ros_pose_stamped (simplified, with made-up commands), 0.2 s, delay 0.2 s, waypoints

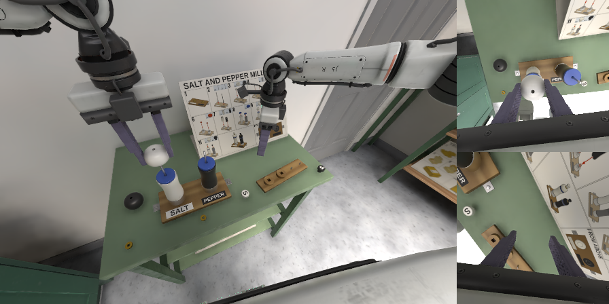R 518 -221 86, 0 0 -100, 90 -43 0, 72. L 418 97 209, 0 0 -100, 21 -98 0, 48. Base. Camera 148 -17 469, 68 -14 -72, -21 -98 0
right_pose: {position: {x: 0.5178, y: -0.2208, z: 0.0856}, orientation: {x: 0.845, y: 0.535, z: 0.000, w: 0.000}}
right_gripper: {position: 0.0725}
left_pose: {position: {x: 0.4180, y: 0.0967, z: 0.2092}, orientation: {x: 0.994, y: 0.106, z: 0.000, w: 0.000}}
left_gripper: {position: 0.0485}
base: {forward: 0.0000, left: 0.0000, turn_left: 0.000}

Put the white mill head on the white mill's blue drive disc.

right_pose: {position: {x: 0.5169, y: -0.2207, z: 0.0866}, orientation: {x: 0.845, y: 0.535, z: 0.000, w: 0.000}}
left_pose: {position: {x: 0.4094, y: 0.0945, z: 0.2072}, orientation: {x: 0.994, y: 0.106, z: 0.000, w: 0.000}}
left_gripper: {position: 0.0421}
